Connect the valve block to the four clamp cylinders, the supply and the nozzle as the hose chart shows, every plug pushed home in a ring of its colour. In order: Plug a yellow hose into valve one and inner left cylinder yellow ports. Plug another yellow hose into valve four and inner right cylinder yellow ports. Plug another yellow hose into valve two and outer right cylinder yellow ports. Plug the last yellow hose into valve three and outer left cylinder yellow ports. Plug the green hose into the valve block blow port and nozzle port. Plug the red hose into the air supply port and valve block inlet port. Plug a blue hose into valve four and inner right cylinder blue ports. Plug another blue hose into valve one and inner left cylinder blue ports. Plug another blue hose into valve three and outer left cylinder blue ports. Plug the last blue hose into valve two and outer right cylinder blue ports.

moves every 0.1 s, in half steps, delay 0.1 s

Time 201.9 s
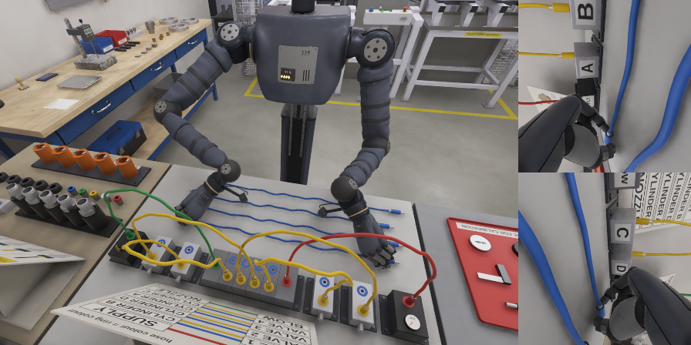C544 R425667369425564514478495403007t513531624i516562625m506543574r490540566l479539559e410610437 L576667332573565478525505597006t513469624i516439626m507457574r490460566l479461559e594647430

Rt502504500i500496500 Li500505500
Rt502504500i500496500
Rt502502500 Lt502493498i501507498m500500499r500500499
Rt502506498i501494498m500500499r500500499 Lt503487495i502513495m500500497r500500497l500500498
Rt503512496i502488495m500500497r500500497l500500498 Lt503482493i503517492
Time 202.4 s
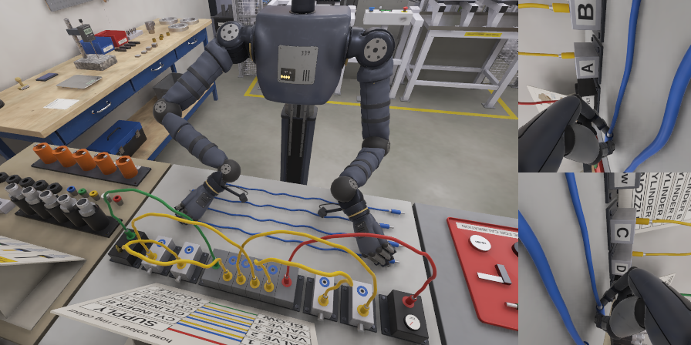C544 R425667369425564513478495403003t513533624i516559626m506543574r490540566l479539559e410610437 L576667332573565478525505597001t513466625i516442626m507457573r490460565l479461559e594647430

Rt503517494i503484493 Lt503483494i503517493m500500497r500500497l500500497
Ri503485494m500500497r500500497l501500497 Lt503482494i503518493m500500497r500500497
R500500500m500500497r500500497 Lm500500497r500500497l501499498
Rm500500497l501501498 Lm500500497r500500497l501499498
Rm500500497r500500497l500500498
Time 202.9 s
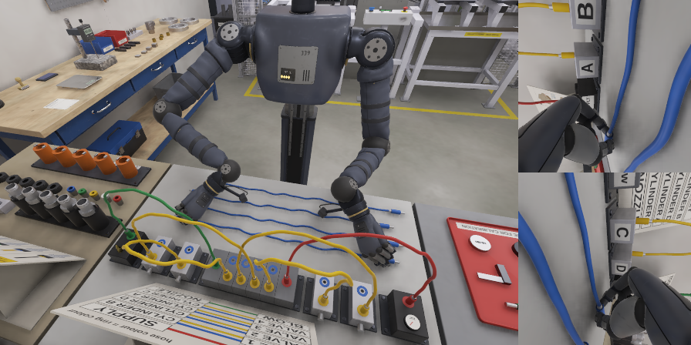C544 R425667369425564513478495403001t514535624i517558625m506544570r490540562l479539556e410609437 L576667332573565478525505597000t513465624i516442625m507457569r490460561l479460555e594646430

Lm500500497r500499497l500500498
Rt503518494i502482493m500500497r500501497l500500498 Lt504480493i504521492m500500497l500500498
R506496499t504522491i503478490m500500497l500501498 L496496499t504476490i504525489m500500497l500500498
R510488497t504520492i504481492m500500497r500501498l500501498 L492490501t504475490i504525489m500499498r499499499l500499498
R509476494500500497500t503513496i502488496m500500497r500501498l500501498 L488482503502500501500t505475490i502525488m500499498r499499499
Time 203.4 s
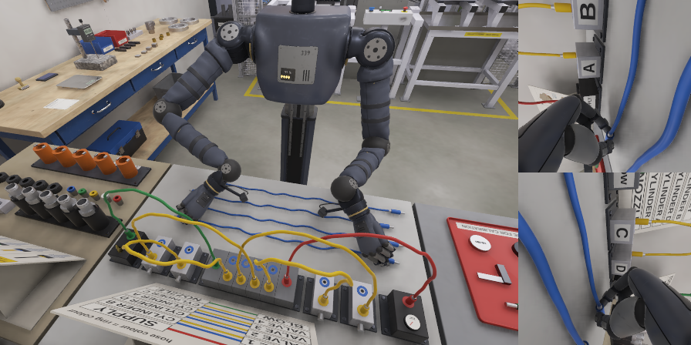C544 R426666369425564513478495403000t513536623i520557625m507544565r490541558l478540552e410609437 L575666332573565478525505597000t511464624i519443626m507456564r490459557l479459552e593647429

R507466498499498492500t503509497i498490496m500501498 L492466501502500507500t507478492i501522490
R503456500496498482500r500501499l500501499 L494452501504500518500t508485495i502514494m500499499r500499499l500499499
R500448503494500471500t504509497r499502499 L497446500507502528500t507488497i501511496
R499452502493500465500t504510497i501490497 L497450500509502534500r500498499
R497460500492500464500 L497460500511500536500
